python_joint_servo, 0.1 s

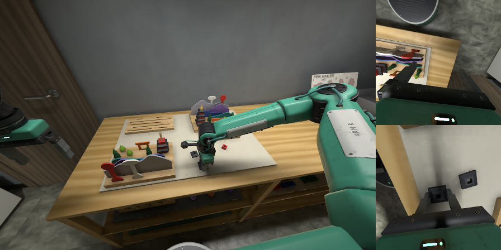R joints 101 37 -118 118 -92 66 -12, 480 -144 24, 0 1 -100, 100 3 0, 43. L joints 116 74 -95 124 107 -102 51, 431 364 255, 0 0 -100, 0 100 0, 110. Torso joints 544. Base. Head -9 39. Camera 139 -13 566, 76 -12 -63, -16 -99 0
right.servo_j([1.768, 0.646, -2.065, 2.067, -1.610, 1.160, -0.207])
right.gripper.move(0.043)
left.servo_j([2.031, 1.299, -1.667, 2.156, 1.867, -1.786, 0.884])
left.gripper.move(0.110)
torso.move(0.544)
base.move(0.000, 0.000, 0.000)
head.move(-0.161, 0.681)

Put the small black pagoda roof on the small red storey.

right.servo_j([1.772, 0.647, -2.061, 2.068, -1.605, 1.164, -0.208])
right.gripper.move(0.031)
